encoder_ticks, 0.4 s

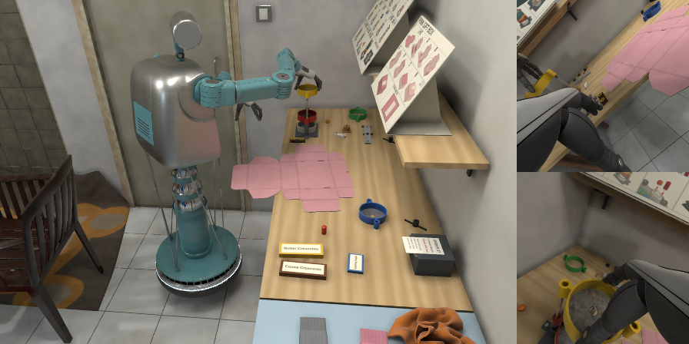R joints 91 18 -77 71 41 -86 99, 682 -132 241, 22 21 -95, 72 -70 2, 96, tips 15 -13 123, 21 101 125, 5 100 125. L joints 36 9 -51 127 21 -97 21, 372 -30 135, 3 -2 -100, -71 71 -4, 96, tips 15 12 123, 21 -106 124, 4 -106 125. Torso joints 308. Base. Camera -705 -1569 988, 50 69 -53, 79 -61 -5
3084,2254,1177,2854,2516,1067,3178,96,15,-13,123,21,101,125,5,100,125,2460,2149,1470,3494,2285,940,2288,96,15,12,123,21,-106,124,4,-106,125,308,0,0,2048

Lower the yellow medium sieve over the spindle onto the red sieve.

3064,2255,1172,2853,2502,1082,3187,83,15,4,127,21,90,128,6,94,126,2460,2149,1470,3494,2285,940,2287,96,15,12,123,21,-106,124,4,-106,125,308,0,0,2048
